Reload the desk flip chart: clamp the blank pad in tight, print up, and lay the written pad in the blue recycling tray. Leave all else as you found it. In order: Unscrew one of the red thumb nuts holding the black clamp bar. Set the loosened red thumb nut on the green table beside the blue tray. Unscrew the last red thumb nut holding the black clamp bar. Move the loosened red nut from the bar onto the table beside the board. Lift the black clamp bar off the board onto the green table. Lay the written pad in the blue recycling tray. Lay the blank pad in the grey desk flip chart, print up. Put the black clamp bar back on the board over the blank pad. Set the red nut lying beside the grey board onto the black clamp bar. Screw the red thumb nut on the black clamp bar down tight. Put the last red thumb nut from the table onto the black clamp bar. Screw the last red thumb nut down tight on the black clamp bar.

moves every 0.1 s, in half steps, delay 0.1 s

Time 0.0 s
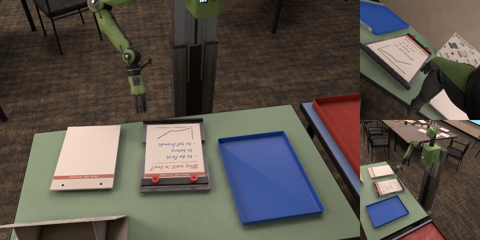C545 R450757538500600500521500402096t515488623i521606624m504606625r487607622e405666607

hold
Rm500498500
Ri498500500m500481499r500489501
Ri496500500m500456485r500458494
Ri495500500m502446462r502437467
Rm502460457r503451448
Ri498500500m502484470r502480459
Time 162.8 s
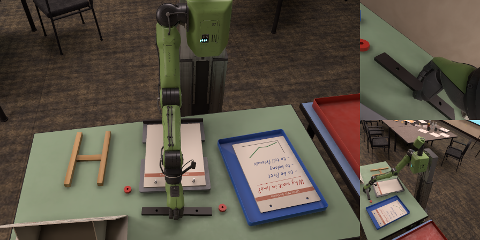C545 R493789413496600499509500400029t515523625i521567626m504566626r488564622e486725508

Rt502528491r500496498
Rt502528491i499483495m500491497r500495498
hold
Rr500497499
hold
R500494500
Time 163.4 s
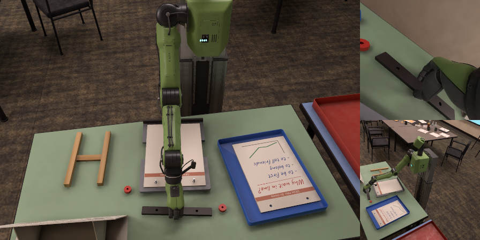C545 R493789413496600499509500400026t516524624i520566626m504564625r487563621e486725508

R500482500
R501462497
R499444498
R499436503
R496440512
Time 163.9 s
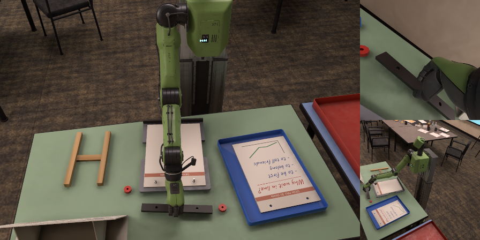C545 R493781413496600499509500400026t516524624i520566626m504565625r487563621e486726509

R494458528501498502500t500528491r501497499
R493480543
R492494555501498502500
R491500559
R491502564501498502500
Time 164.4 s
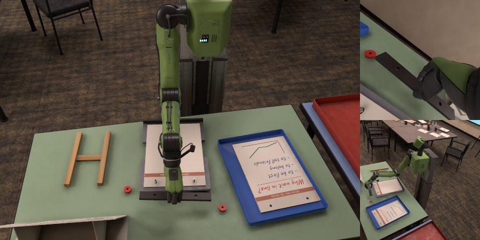C545 R492772422495600499510500401026t516524624i520566626m504565625r488563621e485732518

R492500566501498504500
R492496566501498504500
R492494561499498503500
R495496547
R497496531
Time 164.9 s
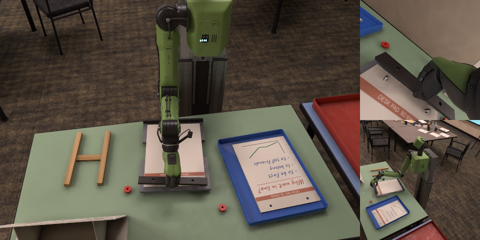C545 R489772439492600499512500401026t516524624i520566626m504565625r488563621e484740534

R498498516503500501500
hold
hold
hold
R506504498500498500500
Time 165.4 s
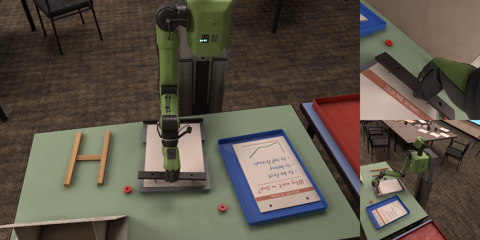C545 R489771443491600499512500401026t516524624i520566626m504565625r488563621e483742538

R510510498500496500500
R512516497500496500500
R512518497500496500500
R508518499
R504516499
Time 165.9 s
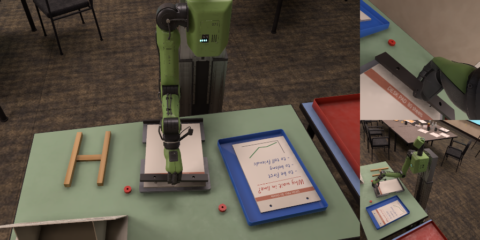C545 R491775443491600499515501401026t516524624i520566626m504565625r488563621e485742538

R500518500
R500520500
R500518500
R501514502
hold
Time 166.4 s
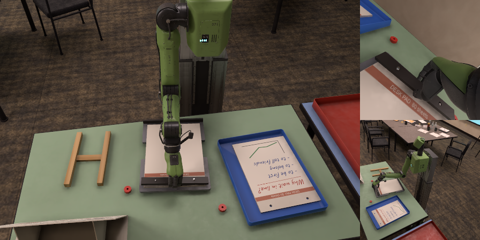C545 R491780442491600499515501401026t516524624i520566626m504565625r488563621e485742538

hold
R500500500
hold
Rt500522494i500487496m500494498r500498499
Rt500508498i500496499m500498499r500499500
Rt500499500i500501500m500501500r500501500
Rt500498500i500502500m500502500r500502500
Rt500497500i500503500m500503500r500504500
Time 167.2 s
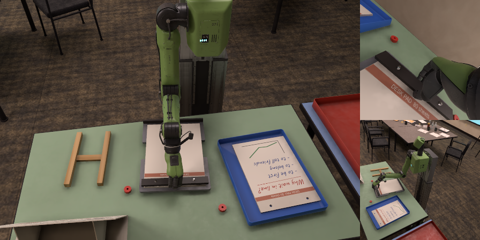C545 R491781443492600499515500401030t515522624i520567626m504566626r488563621e485742539

Rt500497500i500504500m500504500r500505500
Rt500490500i500511500m500513500r500514500
Rt500492500i500511500r500514500
Rt500495500
hold
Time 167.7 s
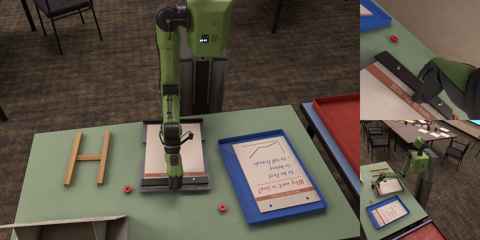C545 R491781443491600499515501401051t515513624i520579626m504579626r488579621e485742539

hold
Rt500501500
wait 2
R500494500
R500484500
R493472498499500503500
R481464497500500504500
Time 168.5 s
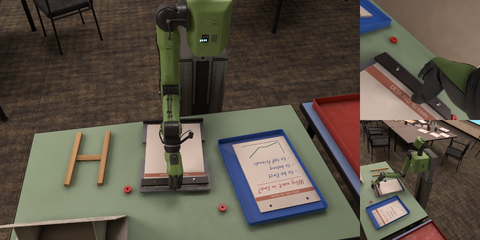C545 R491778443491600499515500401052t515513624i520581626m504580626r488580621e485742539

R466462496500504506500
R457464495500506506500
R464472497500504506500
R475482497500502504500
R487490499
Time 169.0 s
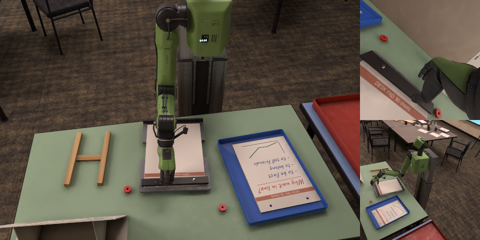C545 R482769442486599499512501401052t515513624i520581626m504580626r488580621e480741536

hold
R498500501500500500500
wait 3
Rt500499500i500501500
Rt500494501i499507501m501489495r500494499
Rt500485501i497516501m501473480r500474488
Rt500479499i496521498m502468462r501463468
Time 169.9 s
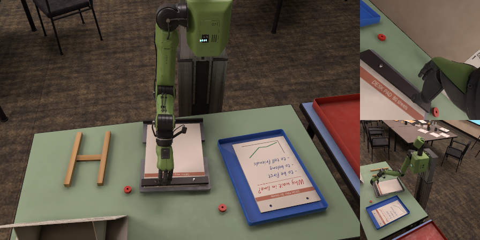C545 R481769442485599499512501401054t515512625i520583626m504577624r488579621e479741536

Rt500481498i496516497m502479459r502470453
Rm501491472r502486464
Rr501497482
Rm500499496r501499493
Rr500501495
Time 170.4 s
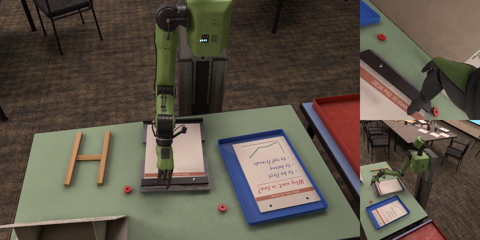C545 R481769442485599499512501401072t515488623i515605624m506543576r490539570e479741536

hold
Rm500500499
hold
R497500499500502500500t500510502i500488502
R484502498502508499500t500512502i500482502
R466506496501514497500t500514501i500484501
